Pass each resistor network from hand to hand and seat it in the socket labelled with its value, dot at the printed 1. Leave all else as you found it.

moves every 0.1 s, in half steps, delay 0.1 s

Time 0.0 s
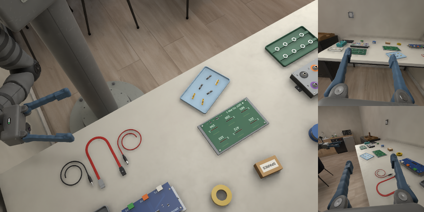C563 R430655327597507522522497403124e365687387 L539661454553507415415511448124e425667533

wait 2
L502498495
L505496488
L509494479499500498500
L511490471496500497500
L514486460495500496500
L518482449495500496500e530520476
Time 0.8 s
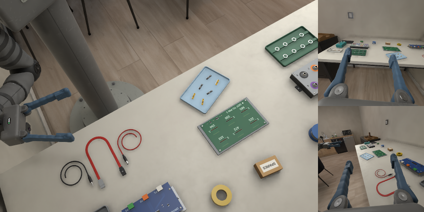C563 R430655327597507522523497403124e365687387 L540660451553506415415511448124e428668532

L522476440494500494500
L523470430493500495500
L525462422492500490500
L527452412491500489500
L529444404492500486500
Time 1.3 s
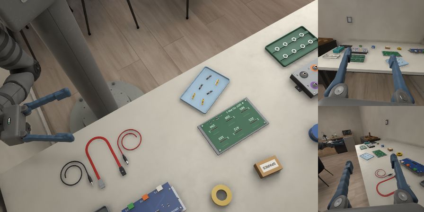C563 R430655327597507522523497403124e365687387 L544655440553501415416512448124e434671527

L528434398490498482500
L529428395492496477500e575520449
L526426399493492472500e573514450
L527430408498488467500e572506460
L523438421500486463500e564502467
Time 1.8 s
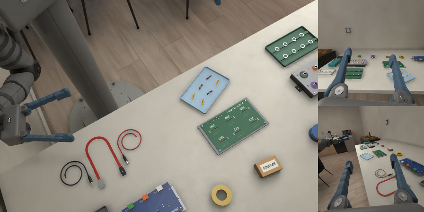C563 R430655327597507522523497403124e365687387 L550641418554488416419522445124e451676516

L520448432505482459500e556498474
L515456444508480452500e547496481
L507464455509478447500e539494488
L497470461512478443500e533492493
L484472463514478438500
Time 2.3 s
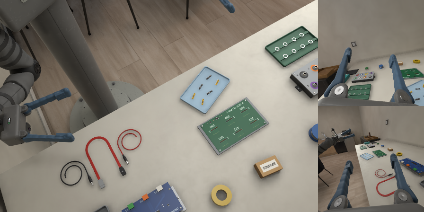C563 R430655327597507522523497403124e365687387 L554632407558475422435543438124e459676512

L468476463515480432500
L451476461515484428500e526486506
L428478457515490423500e528484510
L408482453515496419500e528484510
L385488449514502414500e527484508
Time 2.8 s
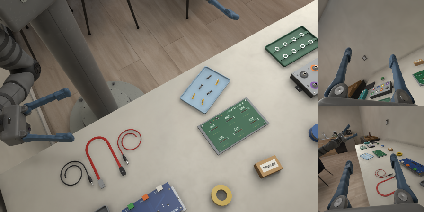C563 R430655327597507522523497403124e365687387 L547627399552457426470571437124e464674512

L364496445512508411500e529484507
L345510446513514408500e532482508
L327524447511520407500e533480507
L314540452511526405500e536480503
L307554456508532402500e541482496
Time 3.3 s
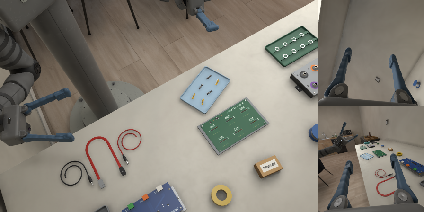C563 R430655327597507522523497403124e365687387 L518627388513441420519581444124e470671513

L303564462506536399500e547482486
L307570465503538393500e555482472
L319572465497536387500e566482454
L337570462490536378500e579478436
L362566457480534372500e590474418
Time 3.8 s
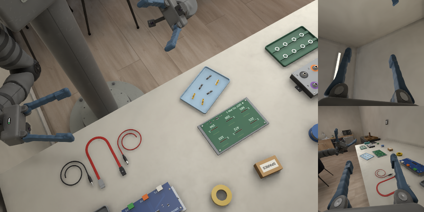C563 R430655327597507522523497403124e365687387 L483638381463451422552559438124e476669510

L390562454472532371500e595466407
L419560453469532373500e593458400
L445560455466532377500
L469562456466534381500
L491566459468534385500e583434406
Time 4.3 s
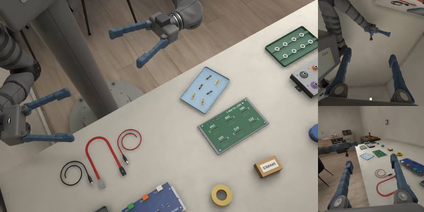C563 R430655327597507522523497403124e365687387 L461652372419495442558487420124e496661489

L512566464471536390500e574430411
L530566467475538397500e565426416
L545564473481540403500e560422419
L557562480488540413500e555420422
L563560490498540421500e548418426
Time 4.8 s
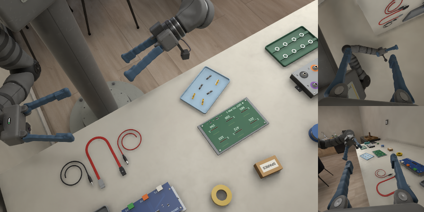C563 R430655327597507522523497403124e365687387 L464665365420545460510445417124e509647472

L569558501507540430500e541418429
L572554510515540439500e536420432
L572550519521538447500e529422436
L573542528526534456500e523424439
L572536536532530462500e519426444
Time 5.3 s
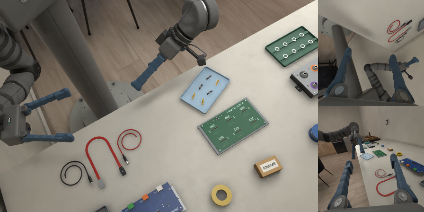C563 R430655327597507522523497403124e365687387 L476675366437575480468452418124e515635462

L571526538532524466500e515430448
L570518539532520471500e511434453
L567508538530516476500e509440458
L561502537530514479500e505446463
L557496533526512481500
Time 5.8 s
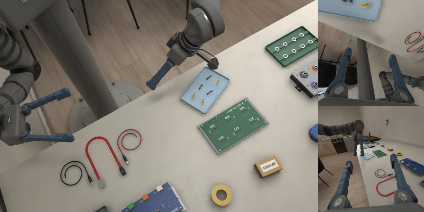C563 R430655327597507522523497403124e365687387 L490680373454589507446479418124e518622452

L549494528522508486500
L542492522518506488500
L533492518515504490500
L524492514511504491500
L516496509
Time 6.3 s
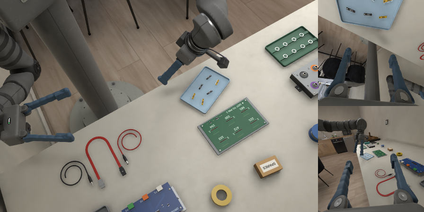C563 R430655327597507522523497403124e365687387 L500679379465591523440497420124e518612446

hold
hold
hold
hold
L500512500500500500460
L498526501500498500460
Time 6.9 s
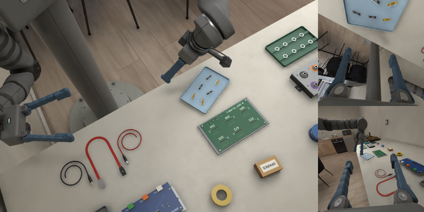C563 R430655327597507522523497403124e365687387 L502679379466591525440500420124e518611446

L498542501500498500460
L500548500
L500546500500500500460
L500542500500500500460
L500530500500500500460
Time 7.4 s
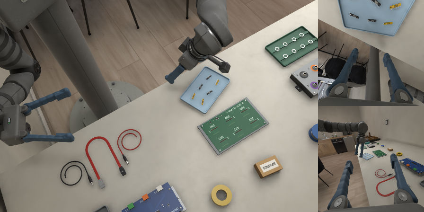C563 R430655327597507522523497403124e365687387 L501687380466591525440500420084e517615445

L500520500500500500460
L500510500500500500460
L500506500500500500463
hold
hold
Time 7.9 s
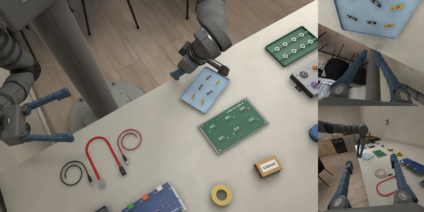C563 R430655327597507522523497403124e365687387 L501690380466590525440500420024e517617445

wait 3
L502500499498500496500
L505500497496500493500
L514500492492498486500
L525502488488496482500
L539504480484494475500
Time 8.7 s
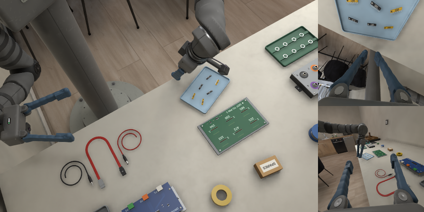C563 R430655327597507522523497403124e365687387 L503690379471593522441501419024e517617447

L553506473480494472500e505508522
L562510468478492469500
L566514466478492469500
L557516471479492470500
L545516478481494474500
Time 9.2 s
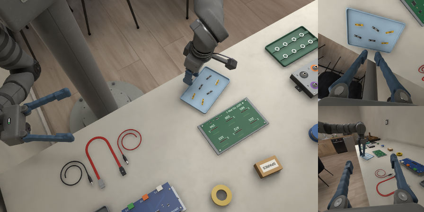C563 R429655327597507522523497403124e365687387 L514692373489599508445501416024e518619451

L531516485486496478500
L518512490489498483500
L509510495492498490500
L505508497
hold
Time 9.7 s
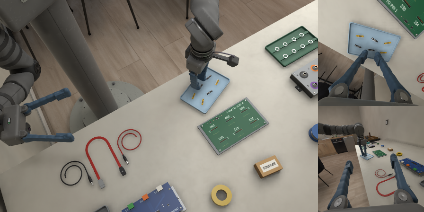C563 R429655327597507522523497403124e365687387 L518694371499600500447500415024e518621453

L500504500499500498500
hold
hold
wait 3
L500506500
L501512502
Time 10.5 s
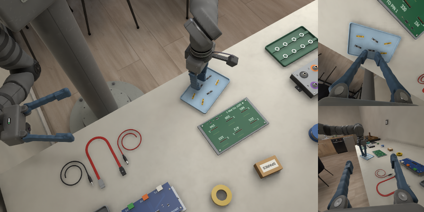C563 R430655327597507522523497403124e365687387 L518695371500600500447500415024e518621454

L500516500
L500516500
L500514500
L500514500
L500512500
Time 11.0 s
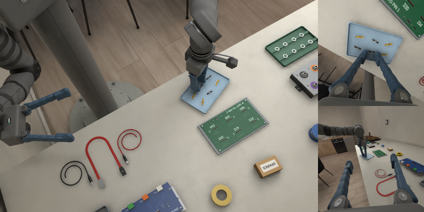C563 R430655327597507522523497403124e365687387 L518698371500600500447500415024e518623454

L498510501
hold
hold
L498506501
L498504501501500502490
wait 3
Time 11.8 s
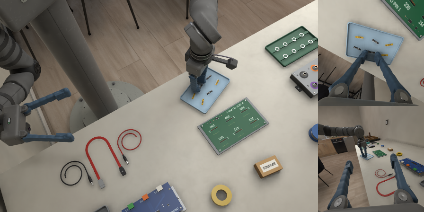C563 R429655327597507522523497403124e365687387 L518698371500600500447500415024e518623454

hold
hold
L500504500500500500492
hold
hold
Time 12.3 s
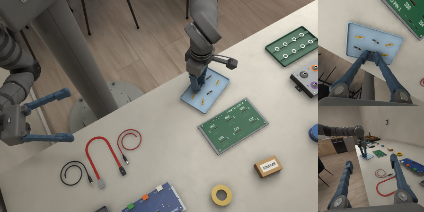C563 R429655327597507522523497403124e365687387 L518699371500600500447500415017e518623454

hold
L500496500500500500504
R500500500500500500460 L500490500
R504500500501498502460 L500484500498502501500
R510502501505496504460e487502489 L499478498496504500500
R522504506509494513500e480502477 L499474498490508499500
R535506510515490519500e480502463 L500472496484512500500
